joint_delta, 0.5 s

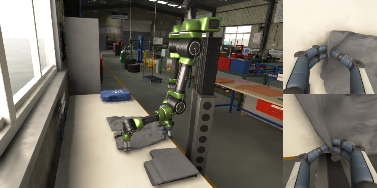R joints -72 -9 92 24 -58 133, 164 120 16, 5 -11 -99, 35 -93 12, 8, tips 0 -12 141, 12 14 144, -12 14 144. L joints 24 3 77 47 -87 79, 464 290 16, 3 -11 -99, 32 -94 12, 7, tips 0 10 140, 12 -14 143, -12 -13 143. Torso joints 757. Base. Camera 365 1430 746, 0 -96 -28, -100 -1 3

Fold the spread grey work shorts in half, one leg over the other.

R505494505501498495492t500507499i500492499m500492499 L493500499502505504493t500488496i500513497m500513497 B500500500
